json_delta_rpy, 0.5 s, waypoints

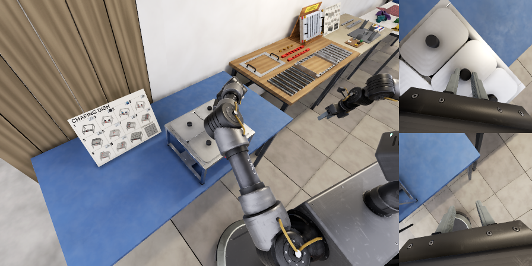R 437 -442 301, 30 -5 -95, -17 -98 0, 48. L 696 37 241, 22 -21 -95, -68 -74 0, 26. Base. Camera 119 509 987, 54 -31 -78, -42 -90 7

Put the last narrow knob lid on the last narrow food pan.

{"right": {"position": {"x": -0.8, "y": 1.9, "z": 1.2}, "rotation": {"roll": -0.1, "pitch": 0.0, "yaw": 0.0}}, "left": {"position": {"x": 1.0, "y": 0.5, "z": -16.9}, "rotation": {"roll": -0.2, "pitch": -0.3, "yaw": 0.0}, "grip": 0.12}}
